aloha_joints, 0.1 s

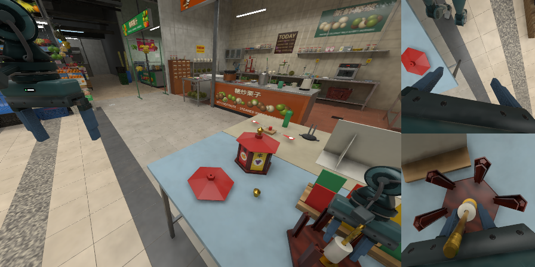R joints 14 103 -35 120 -69 72 -110, 268 -384 95, -20 26 -94, 79 61 0, 42. L joints 134 55 -105 97 -62 109 -137, 409 292 373, -1 0 -100, 0 100 0, 110. Torso joints 374. Base. Camera 120 -4 528, 87 -4 -48, -5 -100 0
[2.339, 0.961, -1.833, 1.694, -1.084, 1.894, -2.386, 1.00, 0.250, 1.798, -0.603, 2.097, -1.204, 1.264, -1.923, 0.38, 0.374, 0.000, 0.000, 0.000]

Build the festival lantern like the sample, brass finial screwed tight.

[2.339, 0.962, -1.833, 1.696, -1.085, 1.893, -2.386, 1.00, 0.263, 1.814, -0.596, 2.103, -1.185, 1.275, -1.924, 0.38, 0.374, 0.000, 0.000, 0.000]
